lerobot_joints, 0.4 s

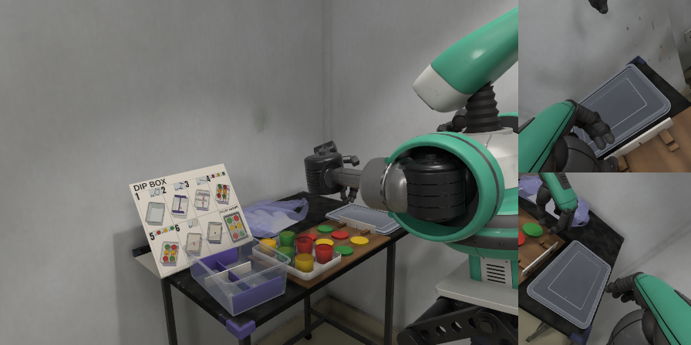R joints -31 57 64 140 74 -85 18, 354 -386 999, 1 0 -100, 100 1 1, 96, tips 15 -12 123, 21 106 124, 4 106 125, -13 107 122, -28 104 102. L joints 93 -5 -87 51 105 -59 -38, 533 -193 911, -1 1 -100, -3 100 1, 15, tips 15 -32 124, 23 -62 125, 7 -62 125, -10 -40 66, -21 -39 59. Torso joints 224. Base. Camera -221 845 1341, 74 -62 -24, -65 -76 -5
{"right_j1.pos": -31.4, "right_j2.pos": 56.9, "right_j3.pos": 63.9, "right_j4.pos": 139.8, "right_j5.pos": 74.0, "right_j6.pos": -85.4, "right_j7.pos": 18.5, "right_grip.pos": 100, "right_thumb_x.pos": 15.0, "right_thumb_y.pos": -12.1, "right_thumb_z.pos": 123.0, "right_index_x.pos": 21.1, "right_index_y.pos": 105.7, "right_index_z.pos": 124.2, "right_middle_x.pos": 4.0, "right_middle_y.pos": 106.4, "right_middle_z.pos": 125.3, "right_ring_x.pos": -12.5, "right_ring_y.pos": 106.8, "right_ring_z.pos": 121.6, "right_little_x.pos": -28.2, "right_little_y.pos": 104.4, "right_little_z.pos": 102.2, "left_j1.pos": 92.8, "left_j2.pos": -4.9, "left_j3.pos": -86.8, "left_j4.pos": 51.4, "left_j5.pos": 105.3, "left_j6.pos": -59.4, "left_j7.pos": -38.4, "left_grip.pos": 15, "left_thumb_x.pos": 14.7, "left_thumb_y.pos": -32.1, "left_thumb_z.pos": 124.4, "left_index_x.pos": 23.4, "left_index_y.pos": -61.7, "left_index_z.pos": 125.1, "left_middle_x.pos": 6.6, "left_middle_y.pos": -62.2, "left_middle_z.pos": 125.1, "left_ring_x.pos": -9.8, "left_ring_y.pos": -40.2, "left_ring_z.pos": 66.0, "left_little_x.pos": -21.4, "left_little_y.pos": -38.8, "left_little_z.pos": 59.5, "t1.pos": 224.3, "forward.pos": 0.0, "left.pos": 0.0, "turn_left.pos": 0.0}

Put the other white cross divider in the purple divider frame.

{"right_j1.pos": -31.4, "right_j2.pos": 56.9, "right_j3.pos": 64.0, "right_j4.pos": 139.9, "right_j5.pos": 74.1, "right_j6.pos": -85.4, "right_j7.pos": 18.5, "right_grip.pos": 100, "right_thumb_x.pos": 14.9, "right_thumb_y.pos": -12.0, "right_thumb_z.pos": 123.1, "right_index_x.pos": 21.1, "right_index_y.pos": 105.6, "right_index_z.pos": 124.3, "right_middle_x.pos": 3.9, "right_middle_y.pos": 106.3, "right_middle_z.pos": 125.3, "right_ring_x.pos": -12.6, "right_ring_y.pos": 106.7, "right_ring_z.pos": 121.6, "right_little_x.pos": -28.2, "right_little_y.pos": 104.3, "right_little_z.pos": 102.2, "left_j1.pos": 89.5, "left_j2.pos": -13.2, "left_j3.pos": -87.2, "left_j4.pos": 39.3, "left_j5.pos": 105.6, "left_j6.pos": -57.8, "left_j7.pos": -44.9, "left_grip.pos": 15, "left_thumb_x.pos": 14.7, "left_thumb_y.pos": -32.0, "left_thumb_z.pos": 124.4, "left_index_x.pos": 23.9, "left_index_y.pos": -61.6, "left_index_z.pos": 125.1, "left_middle_x.pos": 6.6, "left_middle_y.pos": -62.3, "left_middle_z.pos": 125.0, "left_ring_x.pos": -9.8, "left_ring_y.pos": -40.4, "left_ring_z.pos": 65.7, "left_little_x.pos": -21.2, "left_little_y.pos": -38.7, "left_little_z.pos": 58.9, "t1.pos": 223.9, "forward.pos": 0.0, "left.pos": -0.2, "turn_left.pos": 0.0}
